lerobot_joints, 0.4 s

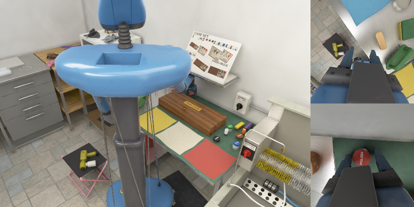R joints 19 44 40 -4 -66 14, 692 -433 880, 28 -17 -94, -53 -85 0, 72. L joints -1 14 114 -1 -109 1, 545 221 1007, 35 0 -94, -1 -100 0, 50. Torso joints 722. Base. Camera -1072 -182 1949, 83 4 -56, 5 -100 0
{"right_j1.pos": 19.1, "right_j2.pos": 43.6, "right_j3.pos": 40.4, "right_j4.pos": -3.9, "right_j5.pos": -65.6, "right_j6.pos": 13.8, "right_grip.pos": 77, "left_j1.pos": -1.4, "left_j2.pos": 14.4, "left_j3.pos": 114.4, "left_j4.pos": -1.0, "left_j5.pos": -109.1, "left_j6.pos": 0.5, "left_grip.pos": 54, "t1.pos": 721.9, "forward.pos": 0.0, "left.pos": 0.0, "turn_left.pos": 0.0}

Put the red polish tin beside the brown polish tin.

{"right_j1.pos": 19.0, "right_j2.pos": 43.7, "right_j3.pos": 40.1, "right_j4.pos": -3.9, "right_j5.pos": -65.5, "right_j6.pos": 13.9, "right_grip.pos": 77, "left_j1.pos": -1.4, "left_j2.pos": 14.4, "left_j3.pos": 114.5, "left_j4.pos": -1.0, "left_j5.pos": -109.1, "left_j6.pos": 0.5, "left_grip.pos": 54, "t1.pos": 721.9, "forward.pos": 0.0, "left.pos": 0.1, "turn_left.pos": 0.0}
